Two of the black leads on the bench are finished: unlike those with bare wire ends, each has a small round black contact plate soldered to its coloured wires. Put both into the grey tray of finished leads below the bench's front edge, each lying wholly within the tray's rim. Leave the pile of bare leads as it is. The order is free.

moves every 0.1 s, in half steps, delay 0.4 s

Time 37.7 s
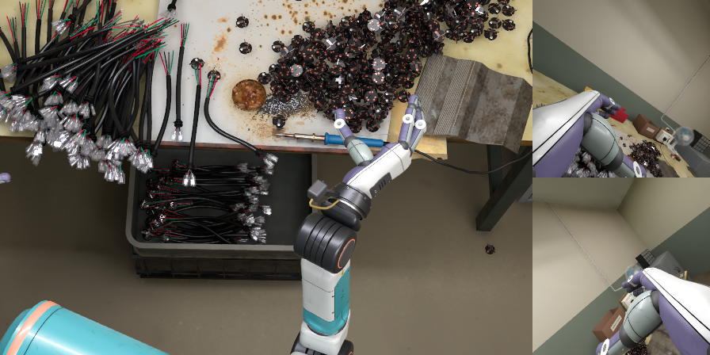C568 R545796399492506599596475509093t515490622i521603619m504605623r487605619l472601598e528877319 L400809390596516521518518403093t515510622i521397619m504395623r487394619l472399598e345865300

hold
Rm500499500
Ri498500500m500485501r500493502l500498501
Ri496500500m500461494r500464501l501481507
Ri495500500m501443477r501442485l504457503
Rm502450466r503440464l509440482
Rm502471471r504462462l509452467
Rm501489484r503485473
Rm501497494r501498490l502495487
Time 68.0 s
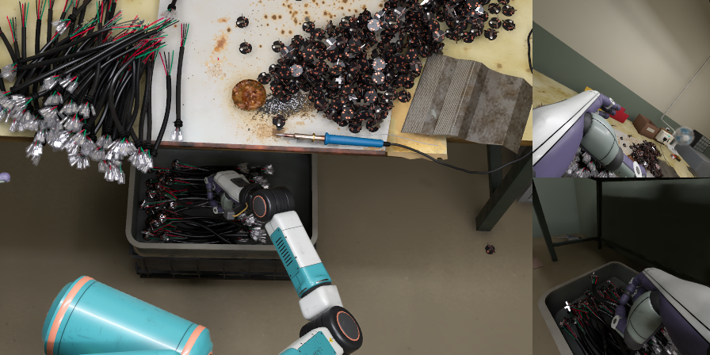C568 R473986432454587485463496593000t518539604i520554603m507532570r492529565l483531557e538935341 L400809390596516521518518403093t515510622i521397619m504395623r487394619l472399598e329883344

R501560502505500496500
R501540502i500495497r500500498
R503520501
Rt502508495
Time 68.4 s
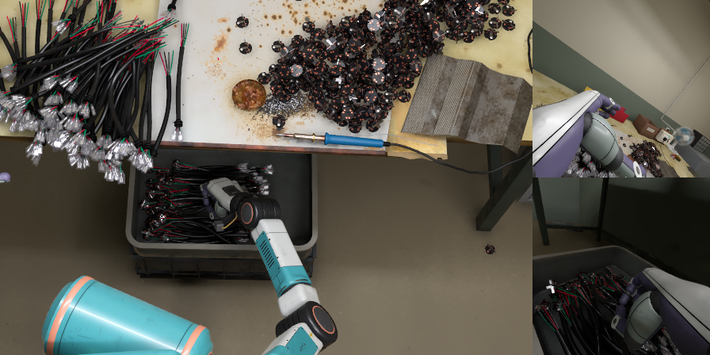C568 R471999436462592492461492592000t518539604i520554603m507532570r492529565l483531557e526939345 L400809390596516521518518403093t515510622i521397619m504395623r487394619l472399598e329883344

Rt502507496i501496498
Rt502506496
Rt501504497i500498499m500500502r499500500l500500502
Rt500502499i500499500m500500501r499500500l500500501
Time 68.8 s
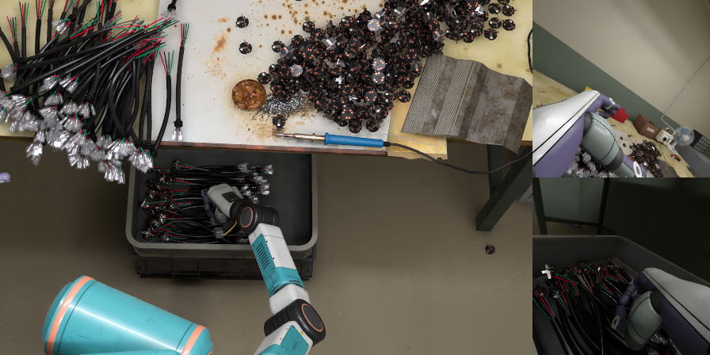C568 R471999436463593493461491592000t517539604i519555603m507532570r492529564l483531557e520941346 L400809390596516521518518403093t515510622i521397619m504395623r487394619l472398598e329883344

Rt499500500i500500499m500500499r500500499l501500500
Rt500499500i500500499m500500499r500500499l501500499
Rt500499500i500501500
Rt500498500i499502501m500500502r500500501l500500502
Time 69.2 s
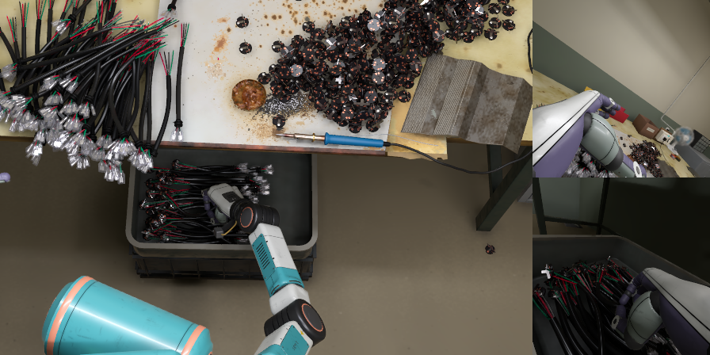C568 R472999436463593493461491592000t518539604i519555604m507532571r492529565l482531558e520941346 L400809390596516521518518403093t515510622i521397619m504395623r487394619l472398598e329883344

Rt500495501i499506502m500501507r500500503l500500506
Rt500491500i499509501m500501506r499501509l500499507
Rt500492501i499508501m500503511l500501506
Rt500496500m500502506r500501505l500501504
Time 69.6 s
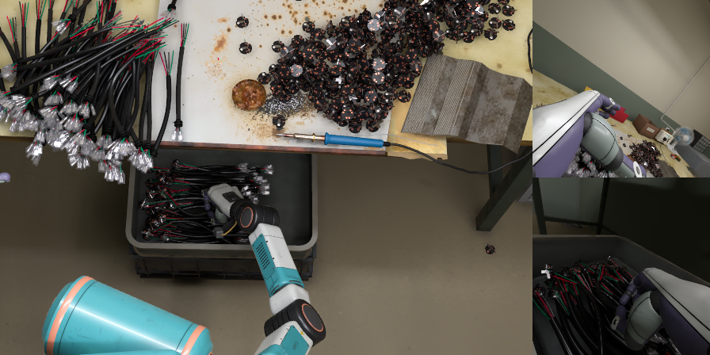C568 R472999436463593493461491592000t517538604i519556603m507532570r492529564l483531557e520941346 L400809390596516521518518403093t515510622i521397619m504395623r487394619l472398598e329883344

Rm499502505r500501503
R500486500m499501503r500501503l500501502
R500466500m500501503r500501504l500501506
R499444498498500501500t500497499i499504500m500501503
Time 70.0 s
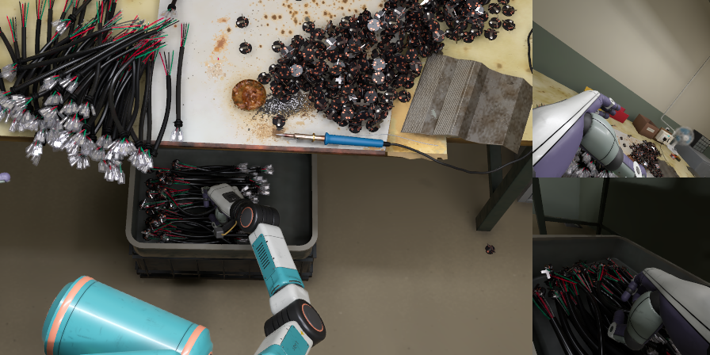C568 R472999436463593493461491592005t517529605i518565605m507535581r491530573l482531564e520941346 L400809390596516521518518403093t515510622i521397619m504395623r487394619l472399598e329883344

R501426497495502504500t500493500i499507500m500501503
R508414494492504508500t499491501i499510500
R515408489490506511500t499490503i499510501
R523410482487506514500t499492503i499508502
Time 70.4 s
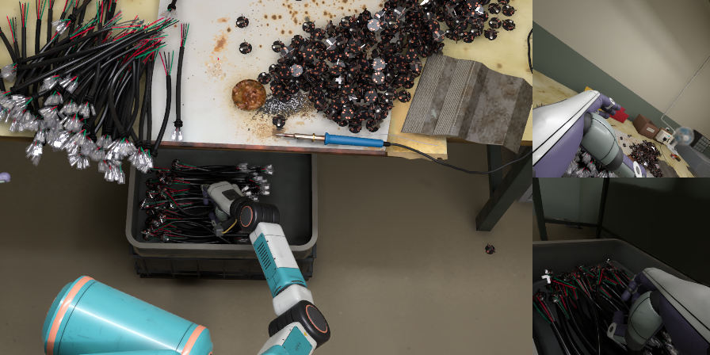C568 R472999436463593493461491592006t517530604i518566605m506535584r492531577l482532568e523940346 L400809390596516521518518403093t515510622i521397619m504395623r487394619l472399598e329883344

R532414473484508518500t499495502i499504501
R538422466482508519500
R541430465482508519500e558478473
R538444468484508518500e550480474
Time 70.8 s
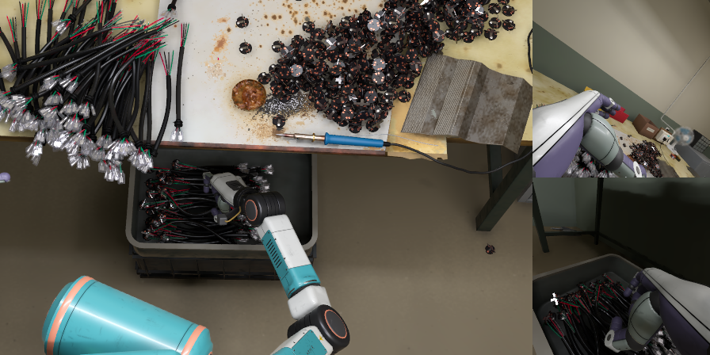C568 R474991434457590489465495594023t517519606i517577606m506536586r492531578l482532570e532938343 L400809390596516521518518403093t515510622i521397619m504395623r487394619l472399598e329883344

R533458475487508516500e537484475
R521474482491504510500
R509490492
hold
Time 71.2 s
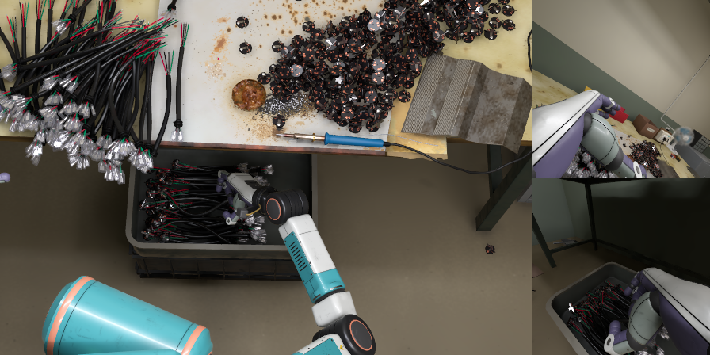C568 R482975427445581481471503596027t516516607i516580606m506536586r492531578l482532570e544934337 L400809390596516521518518403093t515510622i521397619m504395623r487394619l472398598e329883344

hold
hold
hold
hold
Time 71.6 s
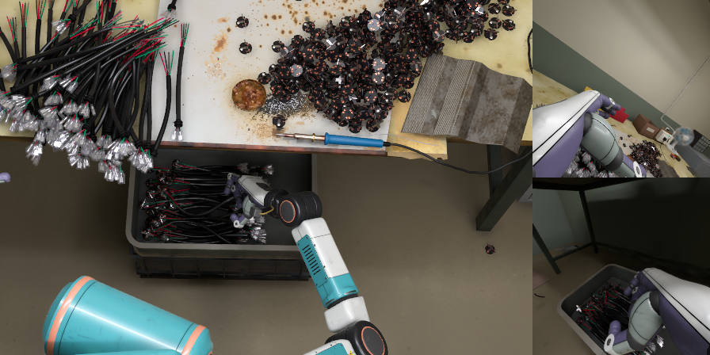C568 R485970423440577479474506596027t516516607i516580606m506536586r492531578l482532570e550931334 L400809390596516521518518403093t515510622i521397619m504395623r487394619l472398598e329883344

hold
hold
hold
hold
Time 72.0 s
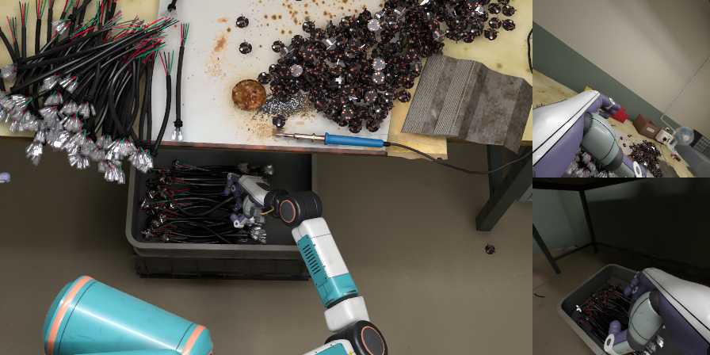C568 R485970423440577479474506596027t516516607i516580606m506536586r492531578l482532570e550931334 L400809390596516521518518403093t515510622i521397619m504395623r487394619l472398598e329883344

hold
hold
hold
hold
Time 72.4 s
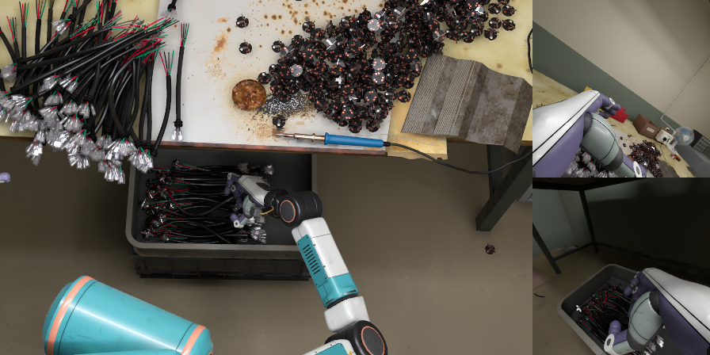C568 R485970423440577479474506596027t516516607i516580606m506536586r492531578l482532570e550931334 L400809390596516521518518403093t515510622i521397619m504395623r487394619l472398598e329883344

done
